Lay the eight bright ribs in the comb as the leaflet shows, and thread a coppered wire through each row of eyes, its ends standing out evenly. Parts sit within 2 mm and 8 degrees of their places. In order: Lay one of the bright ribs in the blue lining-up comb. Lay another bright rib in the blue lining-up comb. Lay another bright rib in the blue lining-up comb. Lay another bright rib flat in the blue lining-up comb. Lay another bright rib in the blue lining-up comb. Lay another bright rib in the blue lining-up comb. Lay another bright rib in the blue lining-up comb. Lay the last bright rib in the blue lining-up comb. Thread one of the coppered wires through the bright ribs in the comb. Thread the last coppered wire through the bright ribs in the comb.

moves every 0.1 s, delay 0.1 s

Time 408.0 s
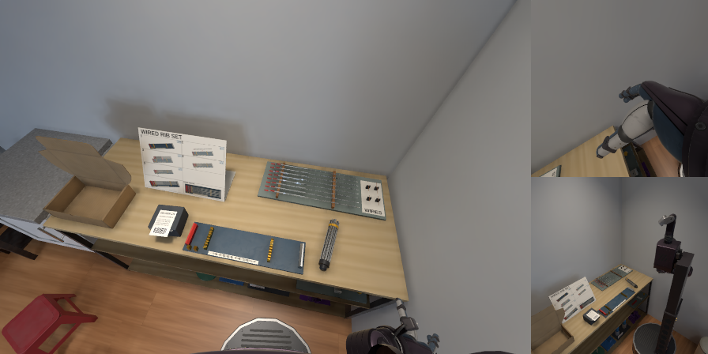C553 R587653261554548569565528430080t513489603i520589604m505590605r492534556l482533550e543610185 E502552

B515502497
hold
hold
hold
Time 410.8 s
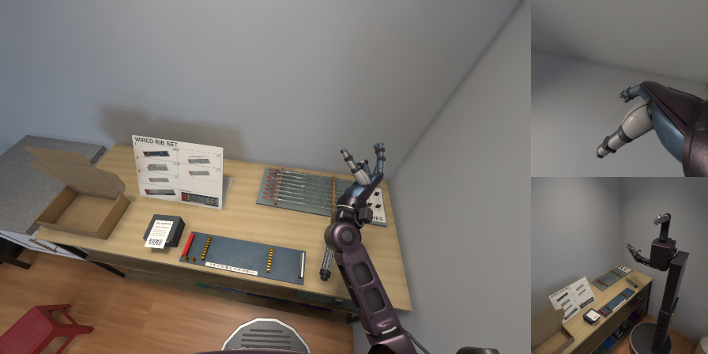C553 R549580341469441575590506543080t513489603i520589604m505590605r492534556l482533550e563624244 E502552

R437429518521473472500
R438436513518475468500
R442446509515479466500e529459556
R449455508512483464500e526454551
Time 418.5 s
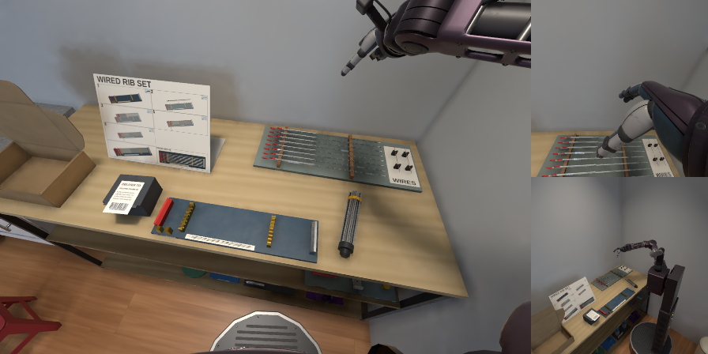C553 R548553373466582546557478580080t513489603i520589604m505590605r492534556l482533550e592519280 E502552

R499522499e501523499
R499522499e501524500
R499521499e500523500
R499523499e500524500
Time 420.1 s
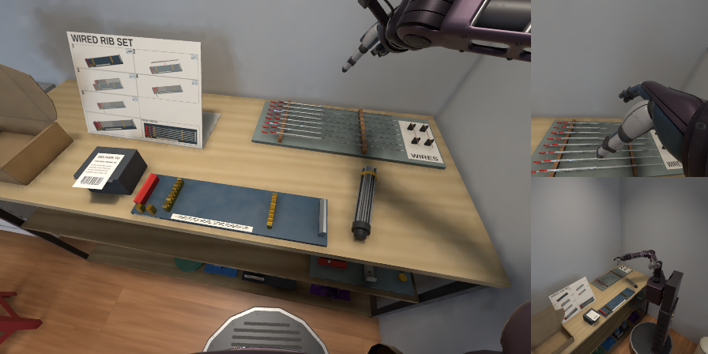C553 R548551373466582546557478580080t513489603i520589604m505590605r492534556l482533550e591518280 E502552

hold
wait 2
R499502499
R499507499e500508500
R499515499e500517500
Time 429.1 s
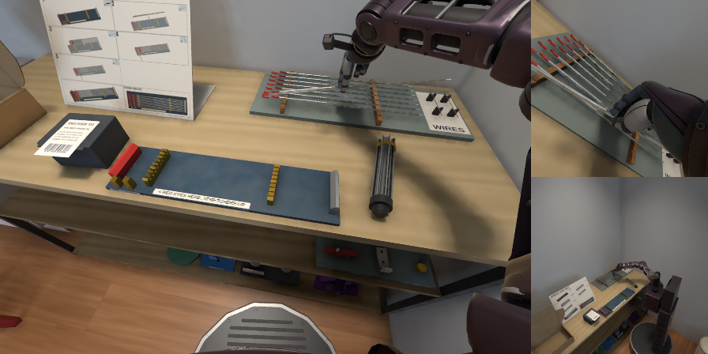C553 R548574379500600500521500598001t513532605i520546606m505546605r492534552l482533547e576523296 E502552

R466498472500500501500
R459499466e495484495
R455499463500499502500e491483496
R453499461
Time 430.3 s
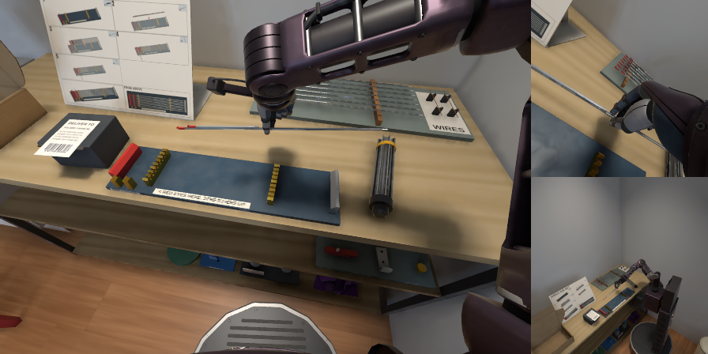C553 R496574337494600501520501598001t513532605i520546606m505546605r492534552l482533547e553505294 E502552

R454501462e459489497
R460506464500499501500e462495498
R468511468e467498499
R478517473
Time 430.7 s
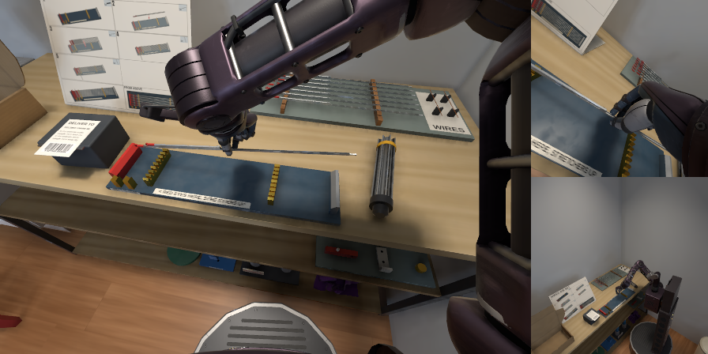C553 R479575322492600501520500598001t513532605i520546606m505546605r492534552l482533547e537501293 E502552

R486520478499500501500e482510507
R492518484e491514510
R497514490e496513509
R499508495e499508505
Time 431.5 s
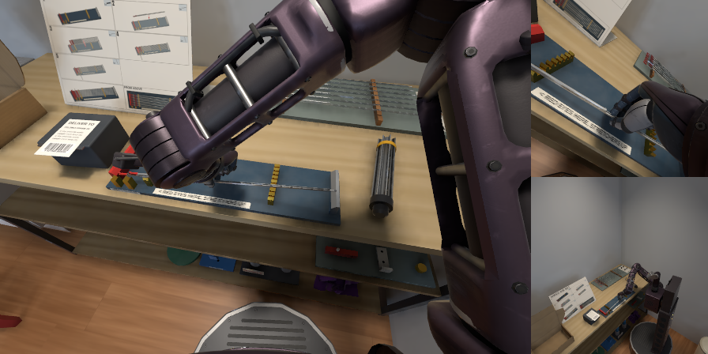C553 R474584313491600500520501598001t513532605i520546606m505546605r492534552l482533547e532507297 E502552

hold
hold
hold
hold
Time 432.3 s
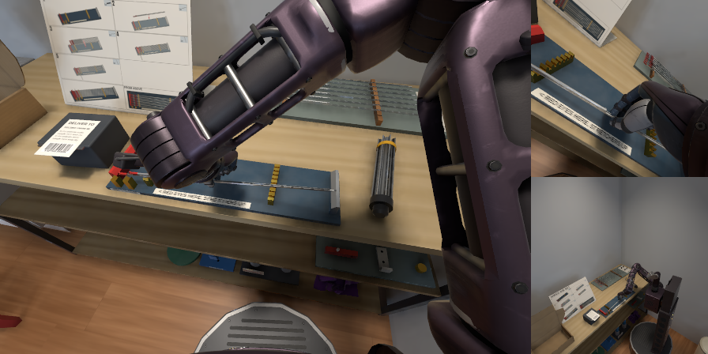C553 R474585314487599503520500598001t513532605i520546606m505546605r492534552l482533547e533508298 E502552

R500510499
R500508499501500501500
R500507500
R500505500
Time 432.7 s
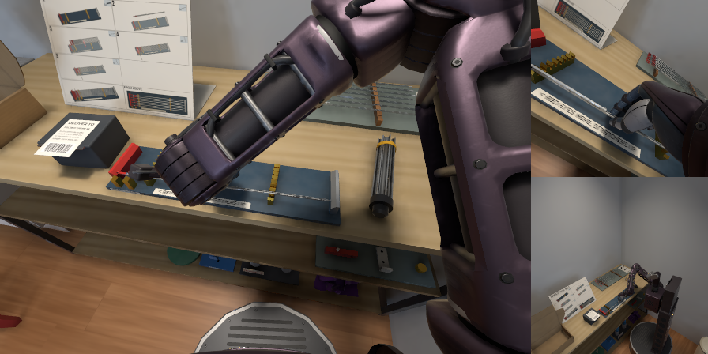C553 R474589314482598505519498598001t513532605i520546606m505546605r492534552l482533547e533510299 E502552

hold
hold
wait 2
Rt500501500i500499500
Rt500499500i500499500m500499500
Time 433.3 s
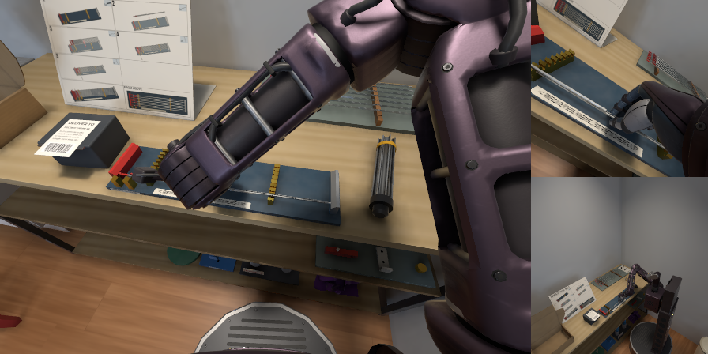C553 R474590314482598505519498598001t513532605i520546606m505546605r492534552l482533547e533511299 E502552

Rt500498500i500502500m500502500
Rt500496500i500505500m500505500
Rt500494500i500508500m500507500r500500501l500500501
Rt500496500i500506500r500500502
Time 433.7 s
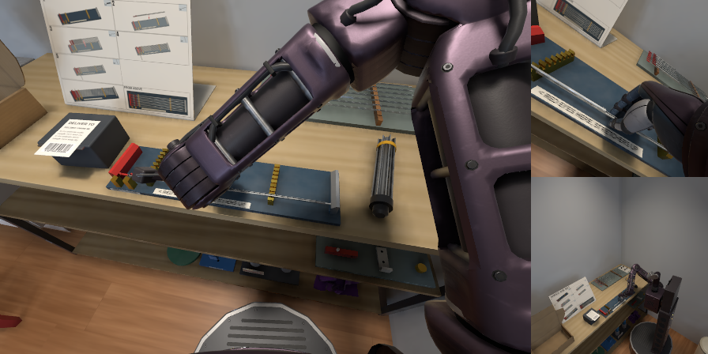C553 R474590314482598505519498598007t512529605i520548606m505549605r492534552l482533547e533511299 E502552

hold
Rl500500501
Rr500500501l500500501
Rl500500501
R499496499
R499490500r500499501e502491495
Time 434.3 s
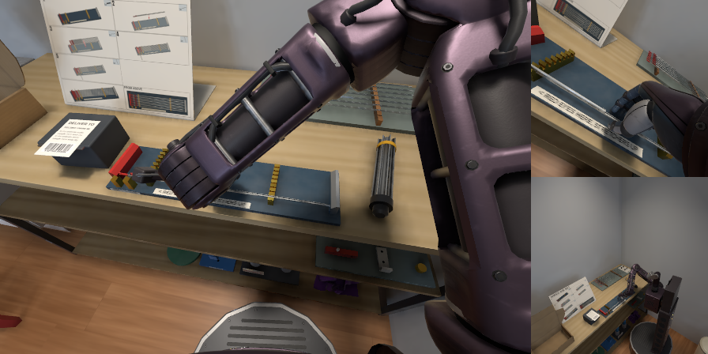C553 R474590314482598505519499598015t512526605i520553606m505553605r492534555l482533549e533510299 E502552

R500483503e504485491
R501479507e509484490
R506476513500501502500e517488492
R513475520501502504500
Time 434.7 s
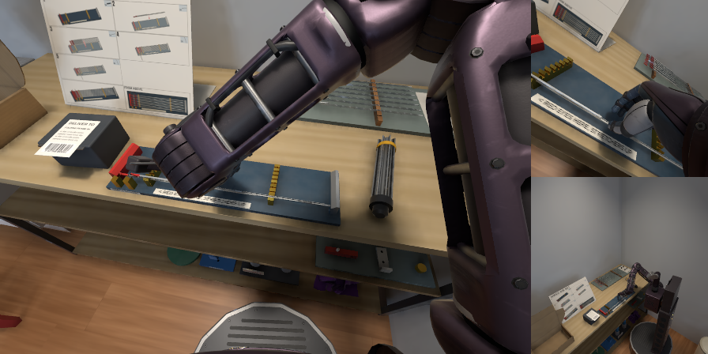C553 R474583316482598505519499598015t512525605i520553606m505553605r492533556l482533549e537505296 E502552

R524479528504504508500
R535486533506507512500
R543492536507508514500
R544494536507509515500e556516496
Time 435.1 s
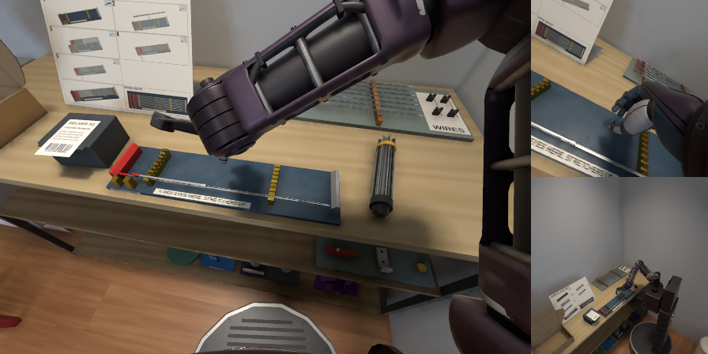C553 R485575328470595512526496596015t512525605i520553606m505553605r492533556l482533549e556507295 E502552

R544494536507509516500e554519493
R544494536508509516500e552522490
R545495537507508514500e547523488
R544496538505507509500
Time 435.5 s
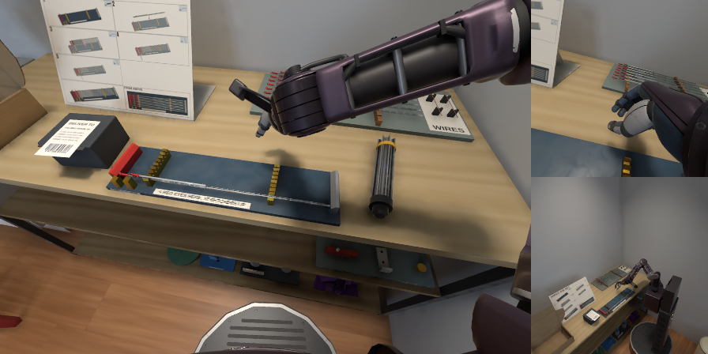C553 R502573343453584525539494592015t512525605i520553606m505553605r492533556l482533549e576515291 E502552

R543498538502504503500
R540500537498500495500
R538501536496497489500
R534502534494495485500e499502502
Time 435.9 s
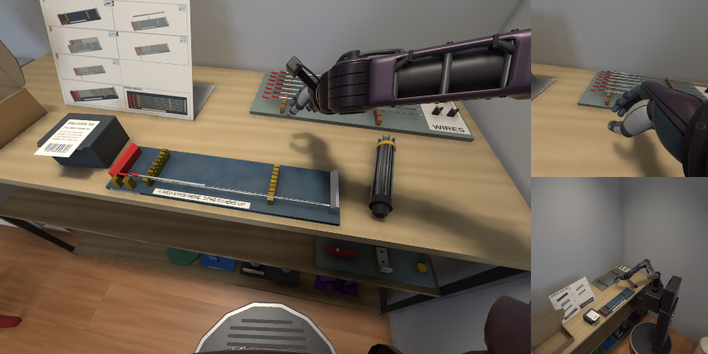C553 R519572358453584527542494591015t512525605i520553606m505553605r492533556l482533549e583518288 E502552

R532503532493494483500e496506507
R530504531493494483500e492507510
R530504530493494483500e490510512
R530504530493494483500e487512515
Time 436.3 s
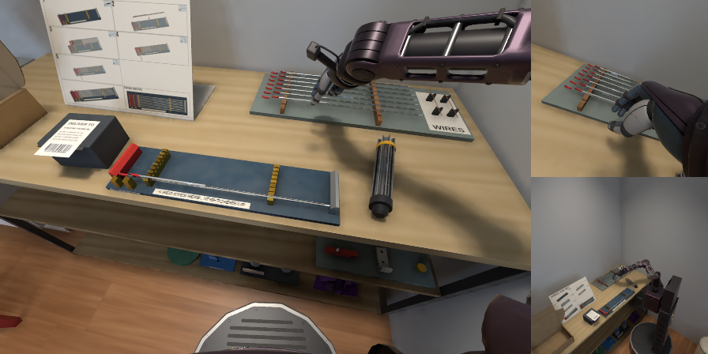C553 R533574371471594516533495594015t512525605i520553606m505553605r492533556l482533549e581521292 E502552

R531505530492494483500
R530506529493494483500
R525510525494495485500
R518515518496496489500
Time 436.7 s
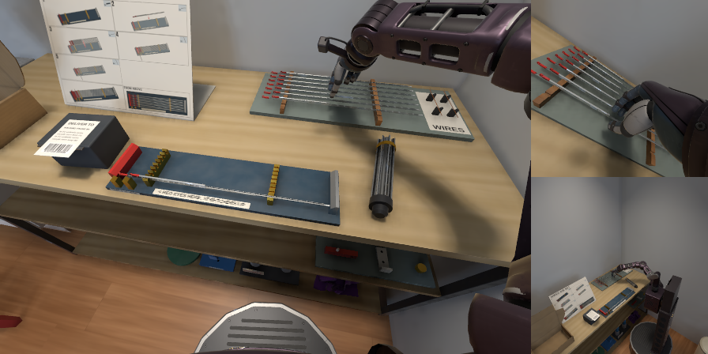C553 R546577383492600503524499597015t512525605i520553606m505553605r492533556l482533549e573527298 E502552

R510518510498498493500
R504516504500499496500
R500510500
hold
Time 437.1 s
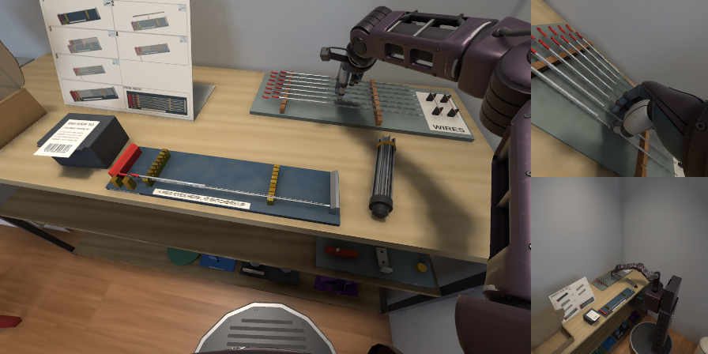C553 R551584386500600500522500598015t512525605i520553606m505553605r492533556l482533549e571531301 E502552

hold
R499499500
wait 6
R499498498
hold
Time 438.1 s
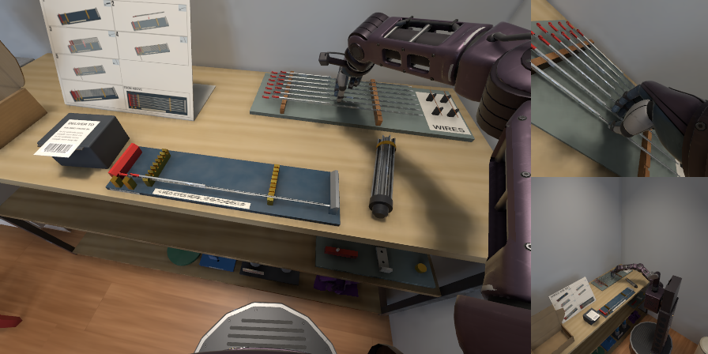C553 R551584387500600500522500598015t512525605i520553606m505553605r492533556l482533549e571531301 E502552

hold
hold
R499504499
R498509499
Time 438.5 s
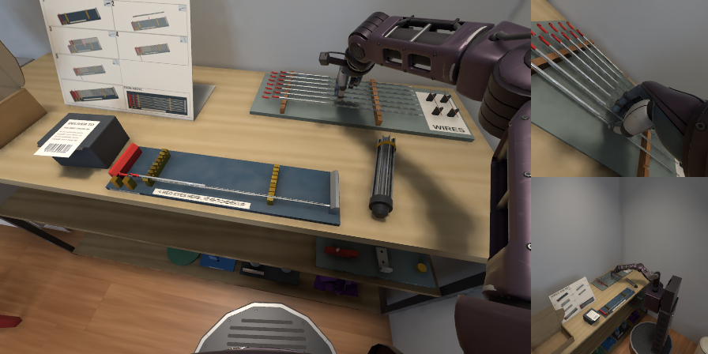C553 R551585386500600500522500598015t512525605i520553606m505553605r492533556l482533549e571531301 E502552

R498512498
R498511498
R499509498
R499507499
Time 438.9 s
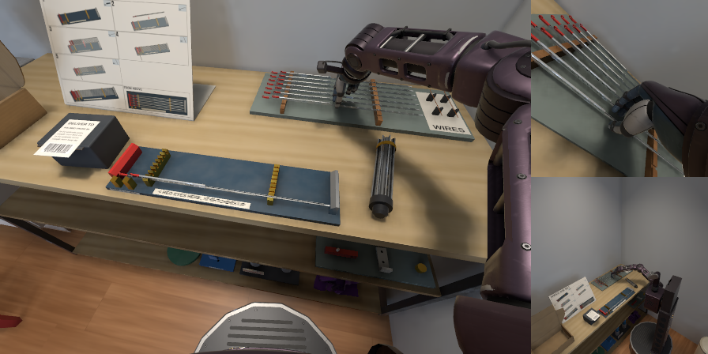C553 R550589386500600500522500598015t512525605i520553606m505553605r492533556l482533549e572533301 E502552

R499504499
Re498497500
Rm500501501
hold
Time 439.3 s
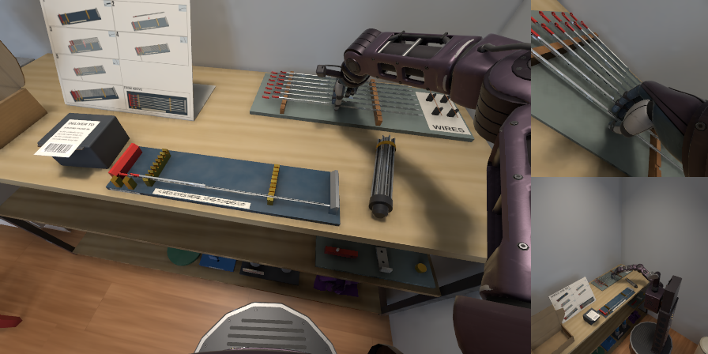C553 R550590386500600500522500598014t512525605i520553606m505552604r492533556l482533549e571532302 E502552

hold
Rt500506500i500493500m500496501
hold
Rt500506499i500493499m500496500
Rt500506500i500493499m500494500
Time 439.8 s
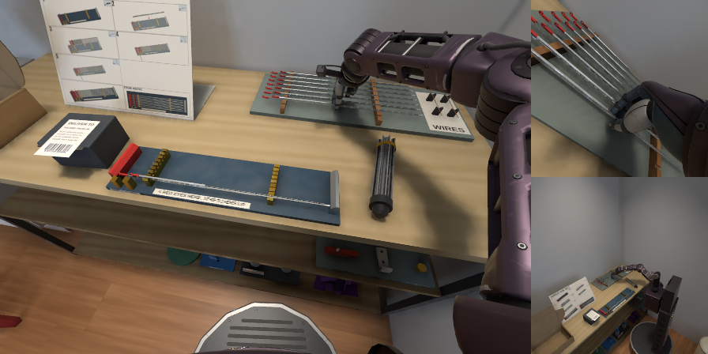C553 R550590386500600500522500598004t512531605i520547606m505548606r492533556l482533549e571532301 E502552

Rt500505500
Rt500499500i500499500m500495500
Rt501504498i499497499m500499499r500500499
Rr500500498l501500499
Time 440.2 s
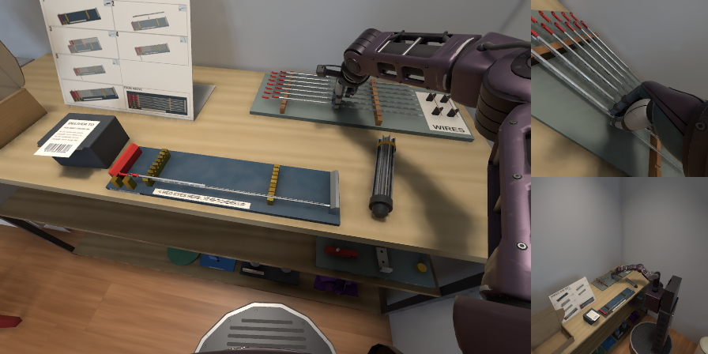C553 R550590386500600500522500598001t512531605i520545606m505545606r492533556l482533549e571532301 E502552

hold
Ri499498499r500500498l500500498
hold
hold
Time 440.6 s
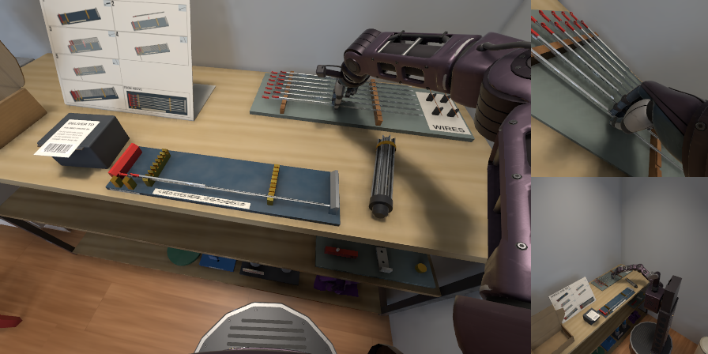C553 R550590386500600500522500598001t513532604i520545606m505546606r492533553l482533548e571532301 E502552

R499495499
R499489499
R499480499
R499473499
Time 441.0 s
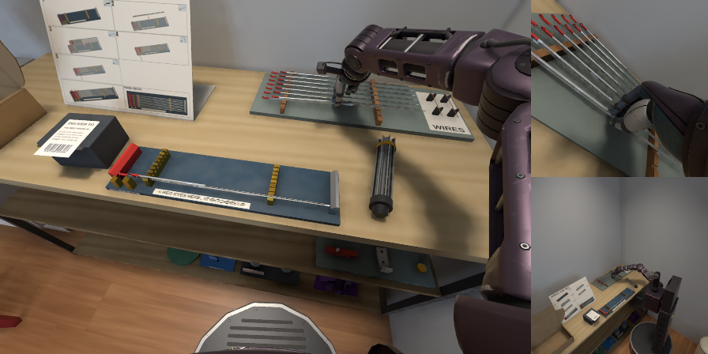C553 R550587386500600500522500598001t513532604i520545606m505546606r492533553l482533547e571531301 E502552

R499470500
R499472499
R498477499
R499483499
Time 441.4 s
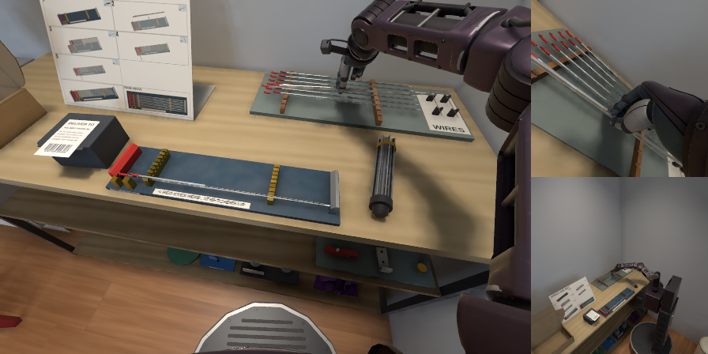C553 R550576386500600500522500598001t513532604i520545606m506546606r492533553l482533547e571527300 E502552

R500490499
hold
R499498499
hold
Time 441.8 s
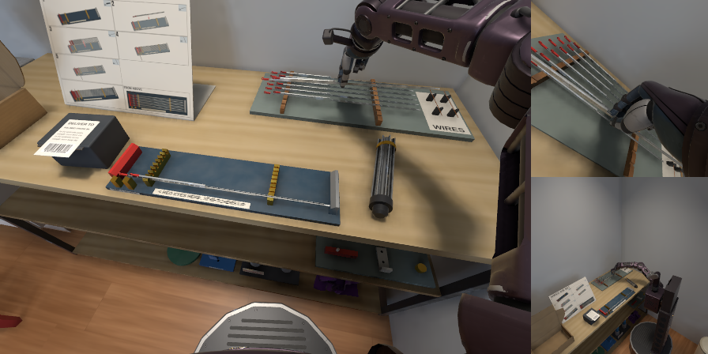C553 R550574386500600500522500598001t513532604i520545606m506546606r492533553l482533547e571526300 E502552

hold
hold
R492499494
R484499487
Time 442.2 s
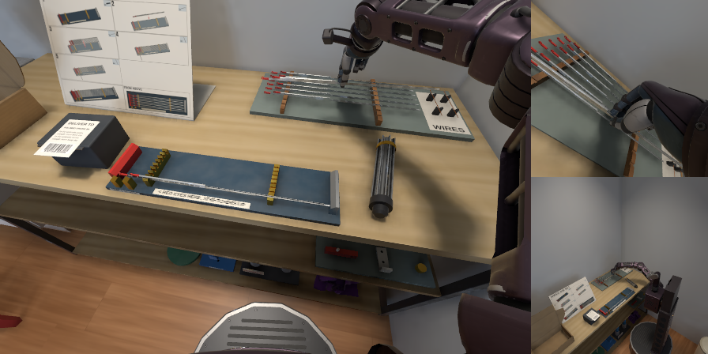C553 R549574385500600500522500598001t513532604i520545606m506546606r492533553l482533547e571526299 E502552

R476499479e503487493
R470499473500500501500t499503499m500498499r500501499e502483492
R463499468
R459499465500500501500
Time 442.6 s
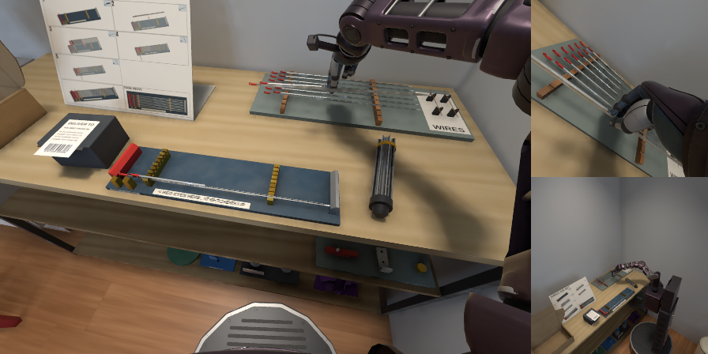C553 R538574376499600501522499598001t512532604i520545606m506546605r492534552l482533547e571520297 E502552

R456499463501500501500
R456499462501500502500
R456500462e486484497
R456500462e482484498
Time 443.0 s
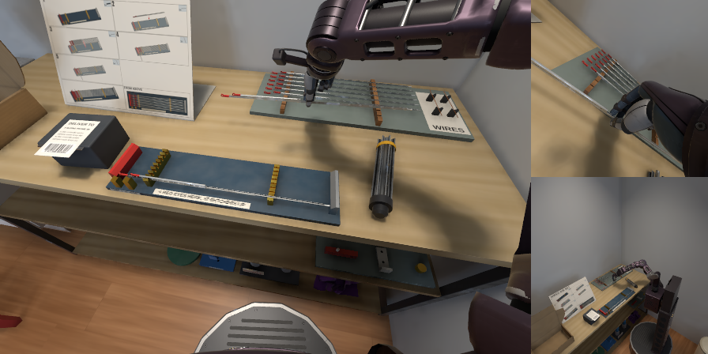C553 R521574361497600502522498598001t512531604i520545606m506546605r492534552l482533547e568514295 E502552

R455499463500499501500e479485499
R456499463500499502500e478487500
R456499462
R456500462500500501500t501503499i500498499
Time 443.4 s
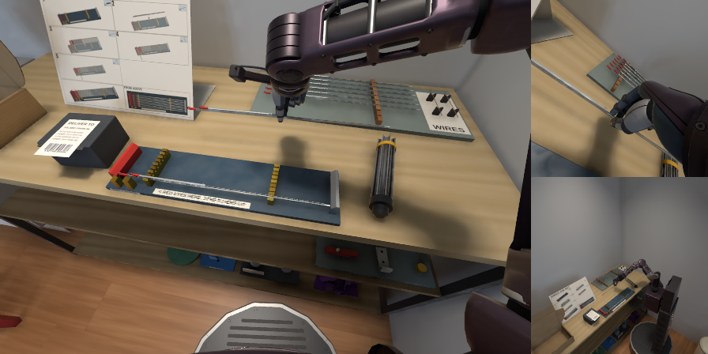C553 R504574346496600503521498598001t512531604i520545606m506546605r492534552l482533547e559508295 E502552

R455500462500500501500
R456500463500500502500
R457501463e463490498
R459503464500500501500e460488494
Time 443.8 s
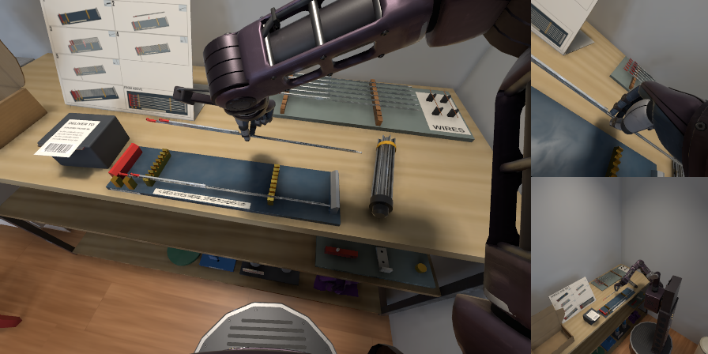C553 R486574332494600503522498598001t512531604i520545605m506546605r492534552l482533547e546504295 E502552

R466509467e463491494
R475515472500500501500
R484520477e481508505
R490521481e488516511
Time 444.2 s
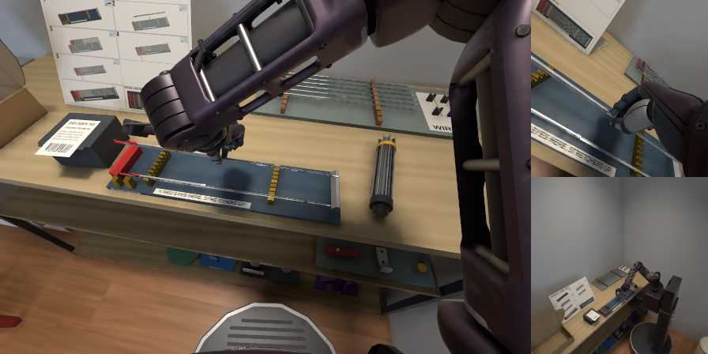C553 R476579320493600504522498598001t512531604i520545605m506546605r492534552l482533547e533503294 E502552

R495518487e494518512
R497513492e497515510
R499507495
hold
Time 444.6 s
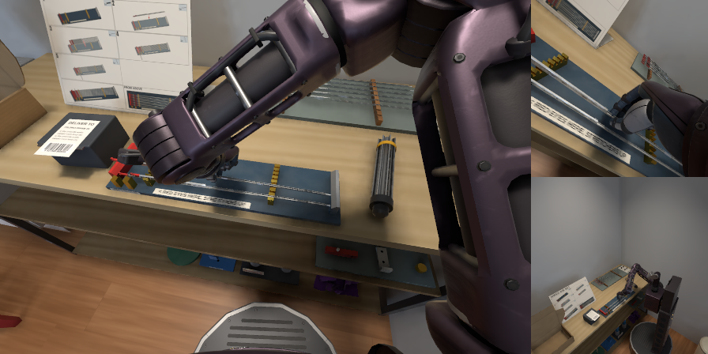C553 R474585316493600504522498598001t512531604i520545605m506546605r492534552l482533547e531509298 E502552

hold
hold
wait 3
R500500501
hold
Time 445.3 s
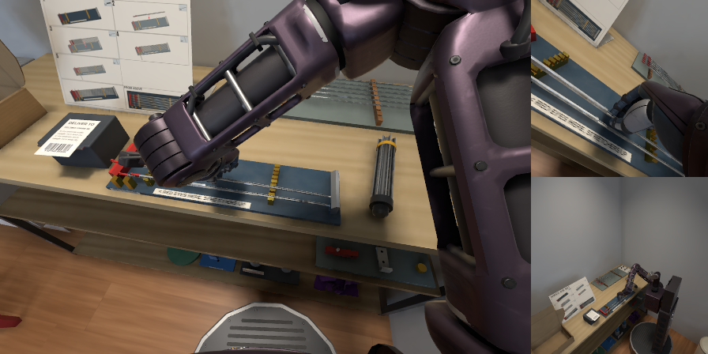C553 R474585317493600504521498598001t512531604i520545605m506546605r492534552l482533547e532509298 E502552

R500501500
hold
hold
hold
R498503499500501496500e493507504
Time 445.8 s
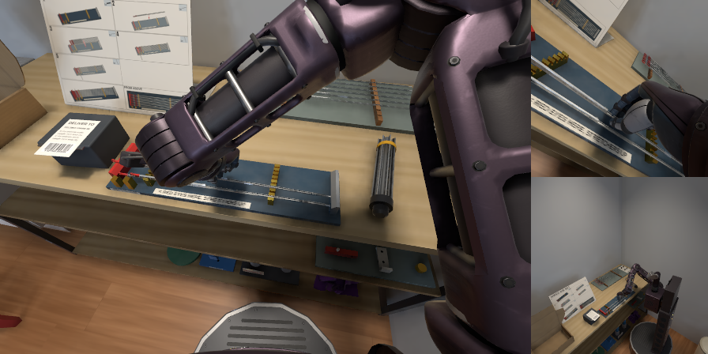C553 R474585317493600503522498598001t512531604i520545605m506546605r492534552l482533547e532509298 E502552

R497507499499502492500e486511505
R497510499499502492500
R498508500499501495500
R500505500
